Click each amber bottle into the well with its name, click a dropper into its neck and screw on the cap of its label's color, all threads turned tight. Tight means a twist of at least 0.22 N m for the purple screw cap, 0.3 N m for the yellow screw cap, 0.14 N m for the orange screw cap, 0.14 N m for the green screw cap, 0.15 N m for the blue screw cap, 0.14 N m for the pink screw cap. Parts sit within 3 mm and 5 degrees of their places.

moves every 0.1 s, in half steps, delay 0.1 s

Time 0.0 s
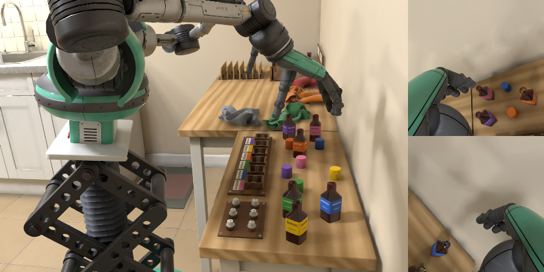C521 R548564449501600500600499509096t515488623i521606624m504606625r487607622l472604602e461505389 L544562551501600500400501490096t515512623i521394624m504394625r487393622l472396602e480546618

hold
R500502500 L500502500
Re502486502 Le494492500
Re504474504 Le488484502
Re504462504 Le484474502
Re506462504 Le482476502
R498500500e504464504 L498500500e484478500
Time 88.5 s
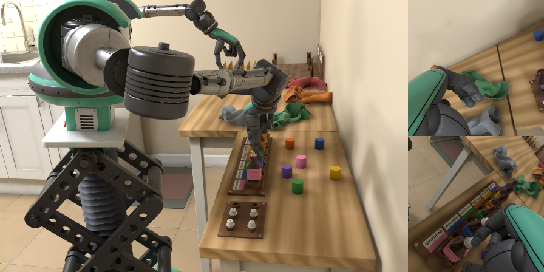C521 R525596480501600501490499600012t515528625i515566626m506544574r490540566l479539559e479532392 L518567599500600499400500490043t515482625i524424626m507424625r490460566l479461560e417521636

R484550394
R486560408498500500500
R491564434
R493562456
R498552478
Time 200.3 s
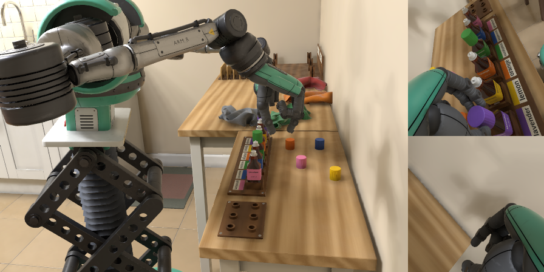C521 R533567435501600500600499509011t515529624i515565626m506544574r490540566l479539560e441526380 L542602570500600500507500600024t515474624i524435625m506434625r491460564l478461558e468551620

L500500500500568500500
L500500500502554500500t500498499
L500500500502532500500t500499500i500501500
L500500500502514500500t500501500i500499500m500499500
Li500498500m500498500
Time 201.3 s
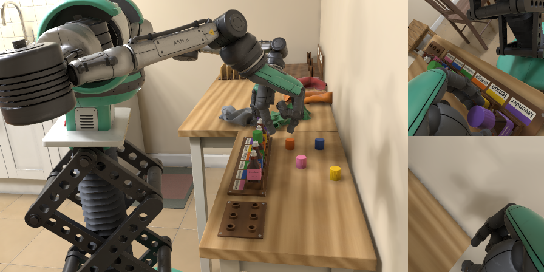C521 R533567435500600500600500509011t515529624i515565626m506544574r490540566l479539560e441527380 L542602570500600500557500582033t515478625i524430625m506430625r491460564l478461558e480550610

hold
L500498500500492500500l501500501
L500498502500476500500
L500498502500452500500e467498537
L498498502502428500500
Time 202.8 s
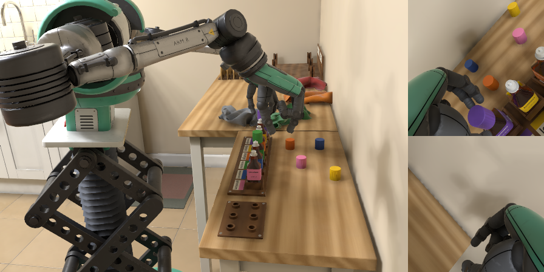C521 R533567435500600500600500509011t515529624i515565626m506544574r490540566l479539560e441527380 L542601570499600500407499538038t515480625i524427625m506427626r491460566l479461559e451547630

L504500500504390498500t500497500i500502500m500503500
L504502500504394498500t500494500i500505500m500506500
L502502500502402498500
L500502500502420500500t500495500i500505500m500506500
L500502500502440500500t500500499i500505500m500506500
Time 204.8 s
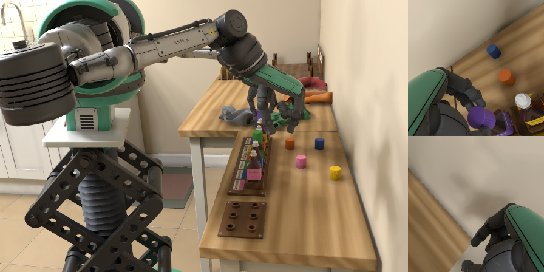C521 R533567435500600500600500509011t515529624i515565626m506544574r490540566l479539560e441527380 L542602570499600501401499514023t516475624i524436625m506437626r490460564l479461557e452553627

L500500500498582500500t498498500
L500500502498582500500
L500500502498582500500
L500500502498584500500
L500500500498584500500
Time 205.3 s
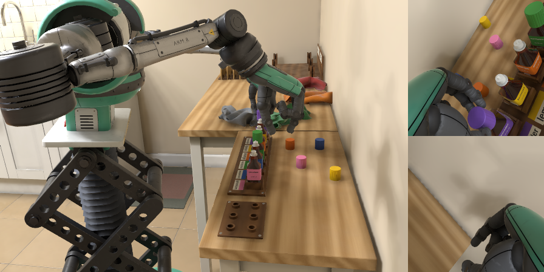C521 R533567435501600500600499509011t515529624i515565626m506544574r490540566l479539560e441527380 L542602570500600501434499575023t515475625i524437625m506437626r490460564l479461557e453550629

L500500500498584500500e547512473
L500500500498584500500
L500500500500584500500
L500500500500582500500
L500500500500582500500
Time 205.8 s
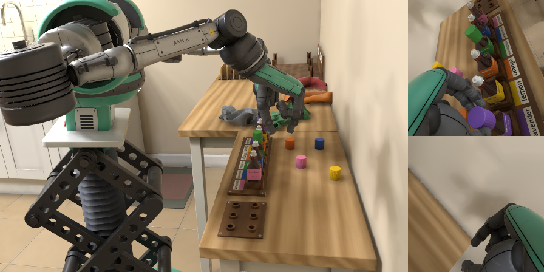C521 R533567435501600500600499509011t515529624i515565626m506544574r490540566l479539560e441527380 L542602570500600500500500600023t515475625i524437625m506437626r490460564l479461557e465553621

L500500502500580502500
L500500500502568500500
L500500500502552500500
L500500502502532500500t500499500i500501500m500501500
Lt500501500i500499500m500499500
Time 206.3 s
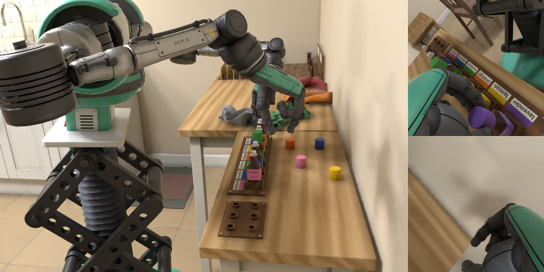C521 R533567435500600500600500509011t515529624i515565626m506544574r490540566l479539560e441527380 L542602570500600500554500584023t515475625i524436625m506437626r490460564l479461557e478553611

L500500502t500502500i500499500m500499500
L500500500500502500500t500503500i500498500m500498500
Lt500503500i500497500m500497500
Lt500505500i500494500m500494500
Lt500503500i500493500m500492499r500500501l500500501
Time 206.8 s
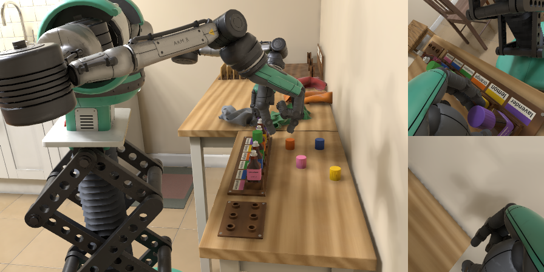C521 R533567435500600500600500509011t515529624i515565626m506544574r490540566l479539560e441527380 L542602570500600500558500582030t515478625i524433625m506434626r490460564l479461557e480553609

Lt500501500r500500502l500500502
Lt500499500
L500498500500490500500m500499500
L500498502500474500500e484496520
L500498502500452500500
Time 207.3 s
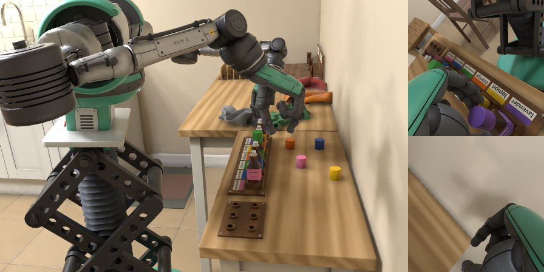C521 R533567435500600500600500509011t515529624i515565626m506544574r490540566l479539560e441527380 L542602570500600500554500584038t515480625i524427625m506427625r490460565l479461559e479553609

L500498502500428500500
L500496502500410500500r500500501
L498496502500398500500
L498496502500392498500
L498498500500388498500e421476554
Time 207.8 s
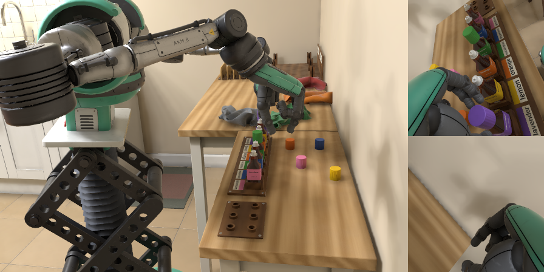C521 R533567435500600500600500509011t515529624i515565626m506544574r490540566l479539560e441527380 L542602570499600501488499599038t515480625i524427625m506427625r490460566l479461559e466553620

L500498500500390498500
L498500498498396498500
L498500496500402498500e462504511
L500498496500400498500e476530497
L502498498500396498500
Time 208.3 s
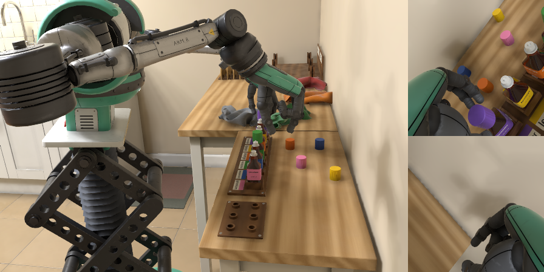C521 R533567435501600500600499509011t515529624i515565626m506544574r490540566l479539560e441527380 L542602570499600500415499552038t515480625i524427625m506427625r490460566l479461559e451549629

L502500500502390498500
L502500500502390500500t500496500i500503500m500503500
L502502500502394500500t500494500i500505500m500505500
L502502500504404500500t500494500i500505500
L502502500504422500500t500495500i500506500m500505500
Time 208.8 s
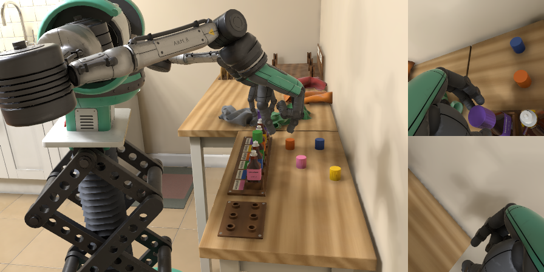C521 R533567435501600500600499509011t515529624i515565626m506544574r490540566l479539560e441527380 L542602570500600499407499464030t515476625i524431625m506430625r490460566l479461559e455561623

L500502500504442500500t500495500i500506500m500505500
L500502502502468500500t500499500i499506500m500505500
Li499503500m500505500
L500500500502500502500t501495499i499502499m500501499
L500500500502504502500t502490498i499503499m500501499r500500498l500500499
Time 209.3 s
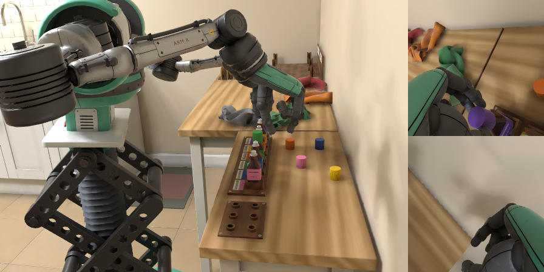C521 R533567435501600500600499509011t515529624i515565626m506544574r490540566l479539560e441527380 L542602570501600499424500435024t514475625i524436626m506436626r490460566l479461559e462567614

L500502500500518502500t502485496i499505498m500503498r500500497l501500497
L500502500500538500500i499506498m500505498
L500500500500560500500r500500497
L500500502500580500500r500500497l500500498
L500502500498596500500l500500498e453444555
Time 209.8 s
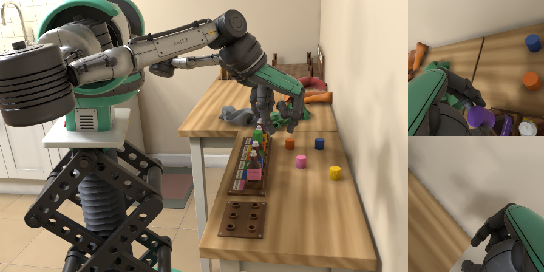C521 R533567435501600500600499509011t515529624i515565626m506544574r490540566l479539560e441527380 L542602570500600501408500460021t514472624i524436625m506435625r491460563l479461556e458565618

L500500500498606500500r500500497l500500498
L500500500498608500500r499500497l500499498
L500500500498606500500
L500500500496602500500t500488497r500499497l500499498e504472510
L500500500496600500500
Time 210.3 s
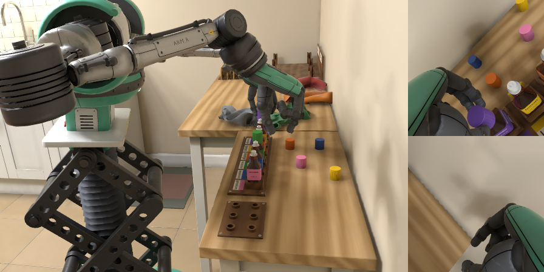C521 R533567435501600500600499509011t515529624i515565626m506544574r490540566l479539560e441527380 L542603570499600501412499547021t515472624i524436625m506435625r490460559l479460553e451553628

L500500500498602500500
L500500500498608500500r499499499l500499499
L500500500498612500500
L500500500498614500500
L500500500498608500500r500498499
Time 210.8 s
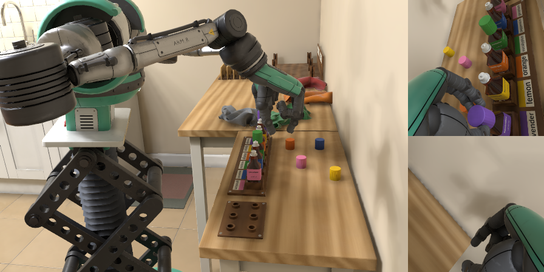C521 R533567435501600500600499509011t515529624i515565626m506544574r490540566l479539560e441527380 L542603570500600500482500598021t515472624i524435625m506435625r490459556l478458551e461554623

L500500498500600502500e581492442
L500500500502584502500
L500500500502566500500
L498500500502542500500t500494498i500503499m500502499
L498500500502520500500t499500500i500501500m500501500
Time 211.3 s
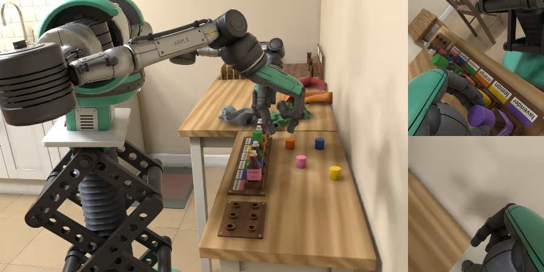C521 R533567435501600500600500509011t515529624i515565626m506544574r490540566l479539560e441527380 L542603570500600499552500585022t515472624i524435625m506435625r490457556l478458551e478553611

Lt500501500i500499500m500499500
L500500500500502500500t500501500i500498500m500498500
Lt500501500i500497500m500497500
Lt500502500i500497500m500497500
Lt500506500i500494500m500494500r500502504l501502502
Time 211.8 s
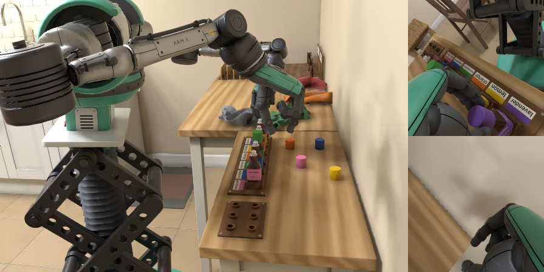C521 R533567435501600500600499509011t515529624i515565626m506544574r490540566l479539560e441527380 L542603570500600500557500582027t515475624i524433625m506433625r490457556l478458551e479553609

Lt500505500r500501503l501503503
Li500496500r500502507l500502505
L500498500500498500500
L498498502500484500500r500500504l500500502
L498496502500466500500r500500502l501500502e479498524
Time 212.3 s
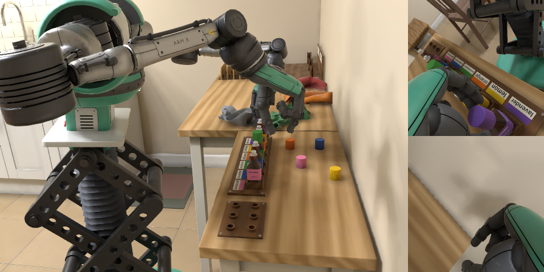C521 R533567435500600500600500509011t515529624i515565626m506544574r490540566l479539560e441527380 L542603570500600500556500583037t514480624i524427625m506427625r490459563l478461556e479553609

L498496502500446502500r500500502
L500496502500428500500
L500498502500412500500r500500502l500500502
L500498502500404498500r500501501
L498498500500400498500e423484556
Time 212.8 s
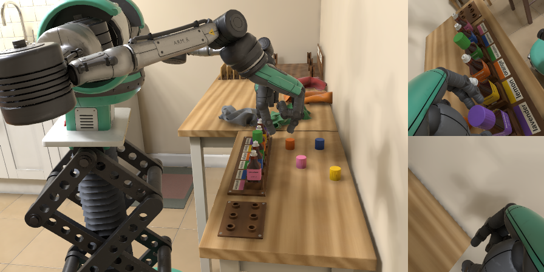C521 R533567435500600500600500509011t515529624i515565626m506544574r490540566l479539560e441526380 L542602570499600501502499600037t514480624i524427625m506427625r490459566l479461559e469554618

L498498500500398498500
L498498500500396500500
L498498498500396500500
L500500498500400498500
L500502498500402498500t501497500i500502500m500501500
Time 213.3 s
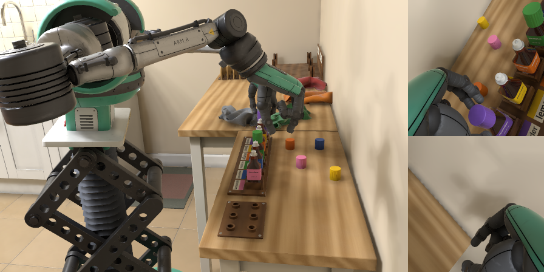C521 R533567435501600500600499509011t515529624i515565626m506544574r490540566l479539560e441527380 L542602570499600501424499565037t514480624i524427625m506427625r490460566l478461559e453549629

L502502498500408498500t501495500i500505500m500504500
L502500498502416498500t500495500i500505500
L502502500502430498500t500495500i500505500m500504500
L502502502502446498500t500496500i500505500m500504500
L502502502502470500500t500496500i500505500m500504500
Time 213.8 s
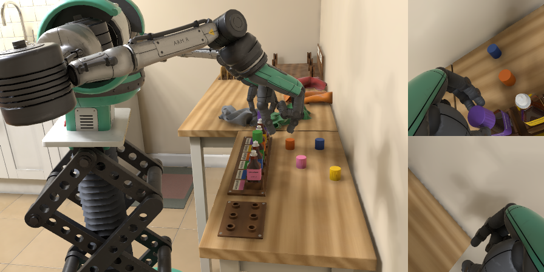C521 R533567435500600500600500509011t515529624i515565626m506544574r490540566l479539560e441527380 L542602570500600499400500500027t515474624i524433625m506432625r490460566l478461559e452552628

Lt500501500i500505500m500504500
L500500500i499500500m500504501
Lm500505500
L498500500500502500500t501495499i499503499m500500499
L498500500500504500500t501493499i500505499m500501499r500499498l501499498
L498502500500516500500m500501499r500500497
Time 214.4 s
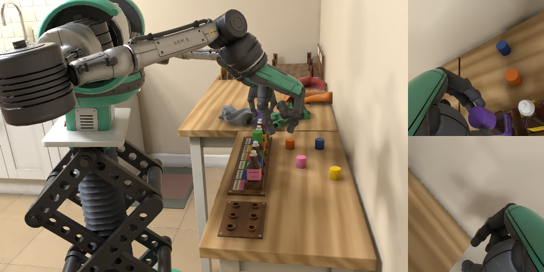C521 R533567435500600500600500509011t515529624i515565626m506544574r490540566l479539560e441527380 L542602570500600500400500492024t515475624i523435626m506436626r490460566l478461559e454554626

L500502500500532500500t500495499l501500497
L500500500500552500500r500500497l500500498
L498502500500568502500m500502499
L498502500498584502500
L498502500498592500500
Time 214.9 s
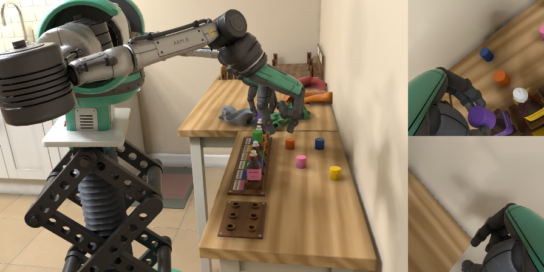C521 R533567435501600500600499509011t515529624i515565626m506544574r490540566l479539560e441527380 L542603570500600501403499525023t515473624i524435626m506435625r490460562l479460556e451551629

L498500500498592498500
L500500500498584500500
L500500500498570500500
L500500500498554500500
L498500500500544500500
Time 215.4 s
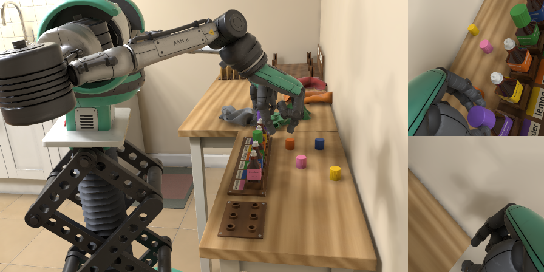C521 R533567435500600500600500509011t515529624i515565626m506544574r490540566l479539560e441527380 L542603570500600500444500583023t515473624i524436626m506435625r490460561l479460556e455550627

L498500500500542500500
L498500500500538500500
L498500500500532500500
L498500500500522500500
Li499505499m500501500r500499499l500499499
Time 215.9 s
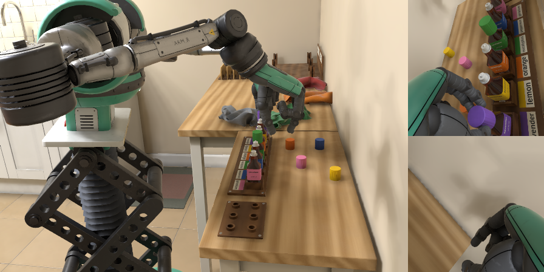C521 R533567435500600500600500509011t515529624i515565626m506544574r490540566l479539560e441527380 L542603570500600500475500597023t516473624i524436626m506436625r490460561l479460556e461553624

hold
hold
L500500500500508502500t498493498i499506498m500502499e510494498
L500500502500518502500t499484496i499510497m500507498
L500500502500524500500t500474492i498515495m500511496r500499499l500500499
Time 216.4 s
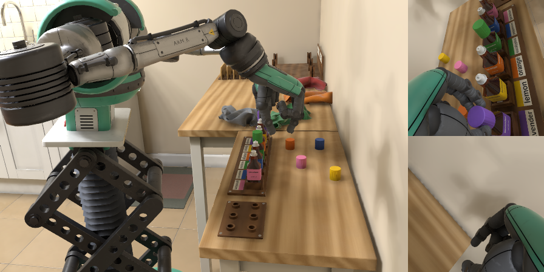C521 R533567435501600500600500509011t515529624i515565626m506544574r490540566l479539560e441527380 L542603570500600500483500599022t516473624i524436626m506436625r490459561l478459555e463553623

L500500500500524500500t500471489i498517494m500513495r500499497l500500498
L500500500500524500500i497518494l500499498
L500502500500524500500r499499497l500499498
L500502500500524500500l500499498
L500502500502524500500t497472490
